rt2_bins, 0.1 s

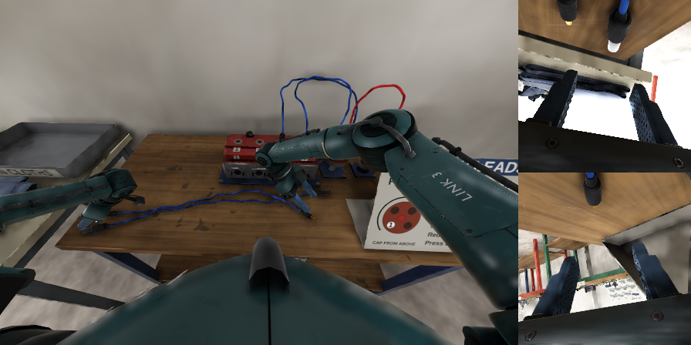R 441 -150 91, -35 -68 -64, 89 -46 1, 55. L 365 549 85, -14 77 -62, -98 -18 0, 55. Base. Head 2 47. Camera 110 3 572, 69 3 -73, 4 -100 0

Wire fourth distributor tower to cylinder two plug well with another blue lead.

0 128 128 128 128 129 128 127 128 128 128 128 128 128 129 128 128 128 128 128
